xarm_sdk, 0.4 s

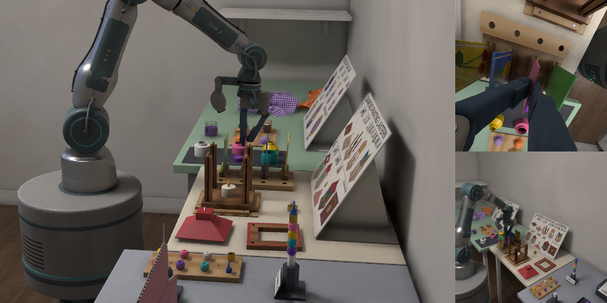R 402 -259 106, -2 4 -100, -62 78 5, 2. Base. Camera -904 -1454 637, 68 66 -30, 70 -71 1
arm.set_servo_cartesian([401.5, -259.2, 106.0, 177.4, 0.4, -141.6])
arm.set_gripper_position(16)
base.move(0.0, 0.0, 0.0)

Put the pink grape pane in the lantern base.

arm.set_servo_cartesian([384.3, -270.5, 160.3, 178.2, 0.0, -153.0])
arm.set_gripper_position(0)
base.move(-0.1, 0.2, 0.0)
